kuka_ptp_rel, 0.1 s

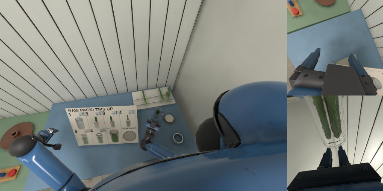R joints -33 -21 91 -110 -88 112, 384 -269 151, 64 -71 31, 74 67 0, 23. L joints 24 1 127 0 -98 19, 471 390 188, 45 20 -87, 64 -75 16, 94. Torso joints 753. Base. Camera 97 -30 830, 54 -24 -80, -41 -91 0

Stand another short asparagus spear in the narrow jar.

R: PTP_REL {A1 -3.04, A2 -0.53, A3 1.88, A4 1.10, A5 -2.39, A6 -1.75}
R: GRIP(19.0)
